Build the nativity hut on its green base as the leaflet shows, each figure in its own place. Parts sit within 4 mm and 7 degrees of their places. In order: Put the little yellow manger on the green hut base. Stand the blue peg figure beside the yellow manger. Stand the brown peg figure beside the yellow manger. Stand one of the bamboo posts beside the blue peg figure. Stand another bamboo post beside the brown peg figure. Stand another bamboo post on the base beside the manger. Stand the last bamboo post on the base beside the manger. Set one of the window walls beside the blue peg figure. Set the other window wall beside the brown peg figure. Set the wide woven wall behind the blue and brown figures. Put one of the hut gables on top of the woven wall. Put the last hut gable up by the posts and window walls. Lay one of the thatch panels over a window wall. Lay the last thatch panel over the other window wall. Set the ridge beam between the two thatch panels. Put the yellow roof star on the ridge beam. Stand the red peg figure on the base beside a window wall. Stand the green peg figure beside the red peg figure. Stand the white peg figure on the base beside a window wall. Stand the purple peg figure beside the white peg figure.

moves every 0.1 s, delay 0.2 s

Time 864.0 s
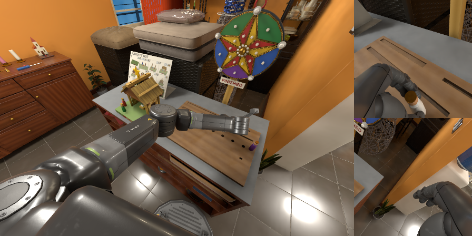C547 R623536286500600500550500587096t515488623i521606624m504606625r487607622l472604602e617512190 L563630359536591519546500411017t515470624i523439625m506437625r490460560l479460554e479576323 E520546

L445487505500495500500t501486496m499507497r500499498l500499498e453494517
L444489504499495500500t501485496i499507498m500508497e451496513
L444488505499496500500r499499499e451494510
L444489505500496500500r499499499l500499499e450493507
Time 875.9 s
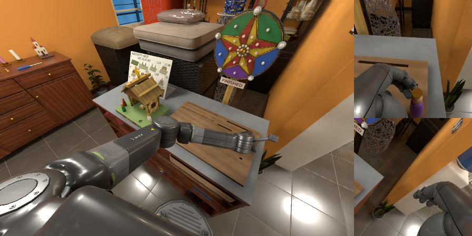C547 R623536286500600500550500587096t515488623i521606624m504606625r487607622l472604602e618512190 L596638329557581486478500403038t515480625i524427625m506427626r490460566l479461559e484587316 E520546

Lt500494500i500505500m500506500
hold
Lt500494500i500505500m500506500
Lt500495500i500505500m500506500
Lt500495500i500505500m500506500
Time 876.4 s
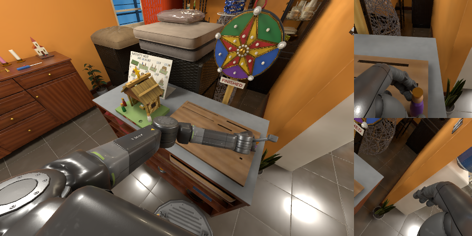C547 R623536286500600500550500587096t515488623i521606624m504606625r487607622l472604602e618512190 L596638329557581487478500403027t515474625i524432625m506433626r490460566l479461559e484587316 E520546

Lt500495500i500505500m500506500
Lt499500500i500506500m500501500
Li500506500m500500499
Lt500494498i499501499m500504498
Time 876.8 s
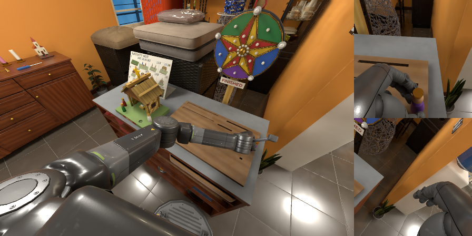C547 R623536286500600500550500587096t515488623i521606624m504606625r487607622l472604602e618512190 L596638329557581487478500403019t515472625i524438626m506437626r490460566l479461559e484587316 E520546

Lt501487497i499502499m500506498r500500499l500499499
Lr500500497l501500497
Lt501488497i499505498m499506498l501500497
L499495500t501488497i499506498m499507497r500500497l501500497
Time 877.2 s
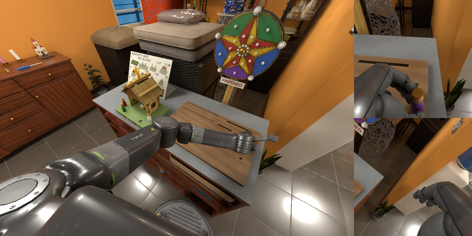C547 R623536286500600500550500587096t515488623i521606624m504606625r487607622l472604602e618512190 L596638329557581487478500403017t515470625i524438626m507438626r490460564l479461558e484587316 E520546

L499486500m500508497r500500497l500500497
L491478503t501487496
L475474507r500500497l500499498
L459476513l500499498e461489524
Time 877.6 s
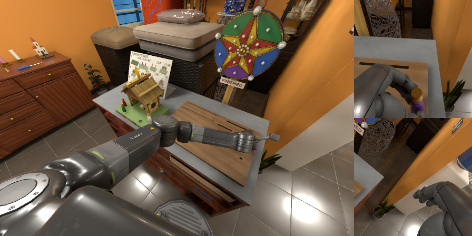C547 R623536286500600500550500587096t515488623i521606624m504606625r487607622l472604602e617512190 L595633329557581487478500403017t515470625i524438625m507438626r490460561l479461554e483585317 E520546

L449481516t501486496i499506498m499508497r500499497e452490524
L444485517t501484496i499507498m499509497l500499499e448491521
L444486517t501484495m499509496l500499499e446491517
L444486517r499499499e445489513
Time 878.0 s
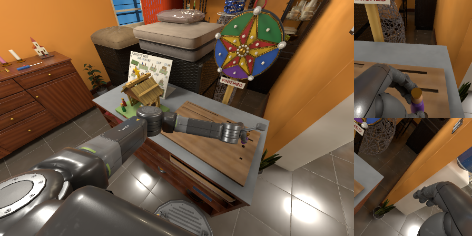C547 R623536286500600500550500587096t515488623i521606624m504606625r487607622l472604602e618511190 L577625335558581487478500402017t515470625i524438625m506438626r490459558l479460552e465582327 E520546

L444486517l500499499e445488509
L444486517e444486505
L444486517r500498499e444485501
L444485517e445484497
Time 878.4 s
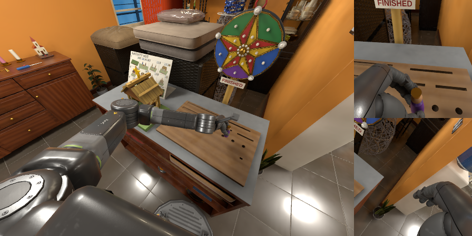C547 R623536286500600500550500587096t515488623i521606624m504606625r487607622l472604602e618512190 L554620342557581487478500402016t515470624i524438625m506439625r490459557l478458551e442577331 E520546

L444486517e445483493
L444487517e446482489
L445486517e448481485
L444487517e449481481
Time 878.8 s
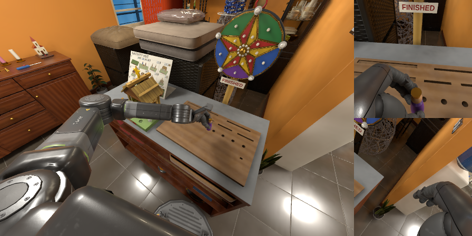C547 R623536286500600500550500587096t515488623i521606624m504606625r487607622l472604602e618512190 L532614349558581487478500402016t515470624i524438625m506439625r490457556l478458551e419570328 E520546

L444486517e452480478
L445486517e456480476
L445486517
L445486518
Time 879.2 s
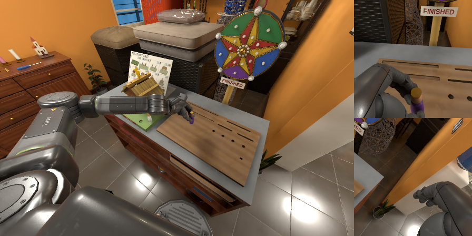C547 R623536286500600500550500587096t515488623i521606624m504606625r487607622l472604602e619512190 L509609356557581487478500402016t515470624i524438625m506439625r490457556l478458551e399562319 E520546

L445486518
L445486518
L444487517
L445487517
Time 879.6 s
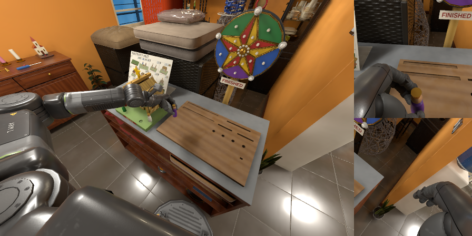C547 R623536286500600500550500587096t515488623i521606624m504606625r487607622l472604602e619512190 L487603363558581487478500402016t516470624i524438625m506439625r490457556l478458551e385556307 E520546

L446486517
L446486517
L445486517
L447491516500501501500
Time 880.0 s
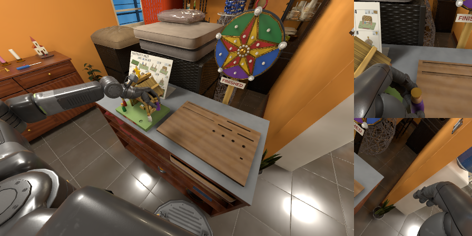C547 R623535286500600500550500587096t515488623i521606624m504606625r487607622l472604602e619512190 L464597370558581487478500402016t516470624i524438625m506439625r490457556l478458551e377554296 E520546

L448497517
L455509515
L466525511
L479536507
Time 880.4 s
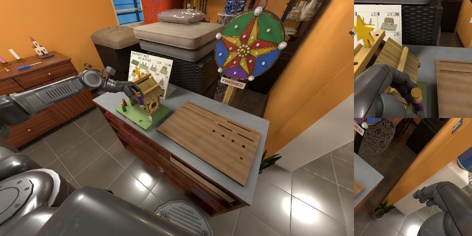C547 R623535286500600500550500587096t515488623i521606624m504606625r487607622l472604602e619512190 L443597377557581486477500403016t515470624i524438625m506439625r490457556l478458551e374553291 E520546

L489541503
L497541501
L500541500
L501540500e506506511
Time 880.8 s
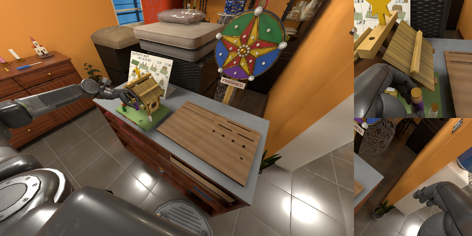C547 R623535286500600500550500587096t515488623i521606624m504606625r487607622l472604602e619512190 L437612379557581486477499403016t516470624i524438625m506439625r490457556l478458551e375555292 E520546

L500541500
L501535501
L500530500
L500518500
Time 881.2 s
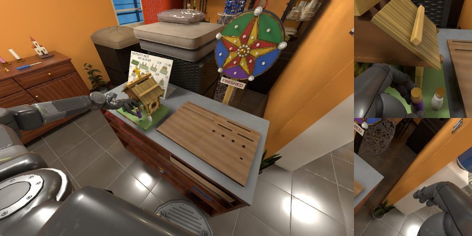C547 R623535286500600500550500587096t515488623i521606624m504606625r487607622l472604602e619512190 L437629379557581486477499403016t516470624i524438625m506439625r490457556l478458551e377559296 E520546

hold
L501500500
hold
hold
